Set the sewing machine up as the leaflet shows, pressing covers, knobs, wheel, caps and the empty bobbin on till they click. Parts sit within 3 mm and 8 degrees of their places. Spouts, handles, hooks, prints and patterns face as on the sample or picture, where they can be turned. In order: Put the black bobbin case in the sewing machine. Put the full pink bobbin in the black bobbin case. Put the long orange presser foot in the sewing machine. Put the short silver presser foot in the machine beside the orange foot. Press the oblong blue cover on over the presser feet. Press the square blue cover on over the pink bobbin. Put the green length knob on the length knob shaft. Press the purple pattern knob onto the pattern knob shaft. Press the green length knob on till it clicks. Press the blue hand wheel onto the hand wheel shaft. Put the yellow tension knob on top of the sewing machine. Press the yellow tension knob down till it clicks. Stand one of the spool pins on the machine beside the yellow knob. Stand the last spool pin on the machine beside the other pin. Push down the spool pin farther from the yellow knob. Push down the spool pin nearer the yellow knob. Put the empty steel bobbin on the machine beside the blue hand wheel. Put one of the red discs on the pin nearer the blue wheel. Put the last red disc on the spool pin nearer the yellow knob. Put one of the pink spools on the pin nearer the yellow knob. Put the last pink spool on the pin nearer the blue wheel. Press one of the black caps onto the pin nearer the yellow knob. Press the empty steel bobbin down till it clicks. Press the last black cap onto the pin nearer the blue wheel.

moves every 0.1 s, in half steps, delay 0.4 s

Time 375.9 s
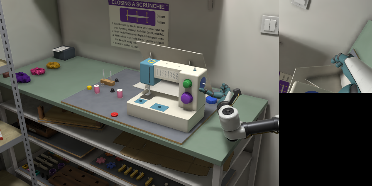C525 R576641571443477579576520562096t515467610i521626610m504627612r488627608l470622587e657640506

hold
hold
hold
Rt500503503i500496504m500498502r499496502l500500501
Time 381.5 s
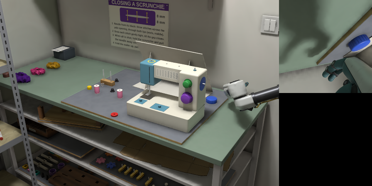C525 R623664616565500576445569547067t515506625i524588625m506588625r490540567l479539560e673620542

R503510512497522539500
R502510510498522537500
R498508508498522537500
R498508508498524537500
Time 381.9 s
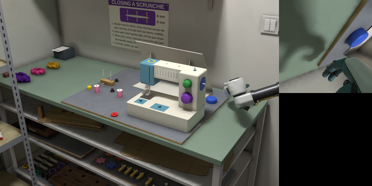C525 R624667618571513569439559552067t515506625i524588625m506588625r490540567l479539560e672619544

R494506508498524537500
R492506507498524537500
R489506506498524537500
R489506506498524537500
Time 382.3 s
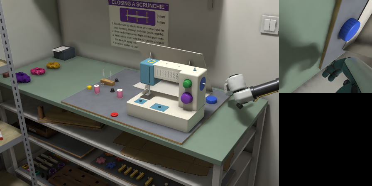C525 R625670620575531558434544561067t515506625i524588625m506588625r490540567l479539560e672616547

R486504502496524536500
R484502501496524536500
R479500501496524536500
R478500501496526536500
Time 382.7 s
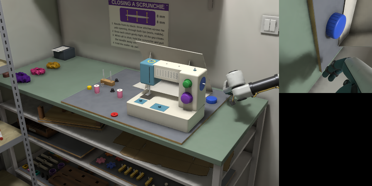C525 R623673621574550545436529571067t515506625i524588625m506588625r490540567l479539560e672613550

R475498502496526536500
R473496501496524536500
R470494499496524536500
R468492498496524536500
